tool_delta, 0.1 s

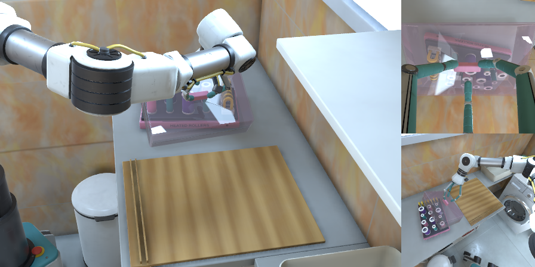R 1 692 1178, -14 84 53, -95 -27 17, 43, tips 0 -28 200, 24 14 200, -24 14 200. Base. Camera 1678, 0 58 82, 100 0 0

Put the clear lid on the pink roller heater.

R503499502499500501500t500500500i500500500m500500500 B500500500
